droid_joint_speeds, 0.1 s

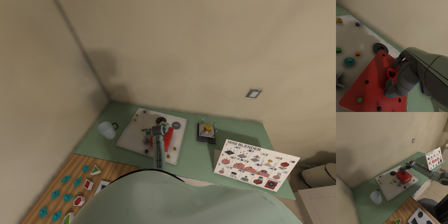R joints 23 4 102 -15 -72 25, 550 -233 113, 0 0 -100, 68 -73 0, 29, tips 22 23 129, 22 89 130, 8 53 89, -13 48 80. Torso joints 826. Base. Head -29 49. Camera 98 -37 953, 57 -31 -76, -48 -88 0

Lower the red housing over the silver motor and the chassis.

[0.00, 0.00, 0.00, 0.00, 0.00, 0.00, 0.75, 0.000, 0.000, 0.000, 0.000, 0.000, 0.000, 0.000, 0.000, 0.000, 0.000, 0.000, 0.000, 0.000, 0.000, 0.000, 0.00, 0.00, 0.00]
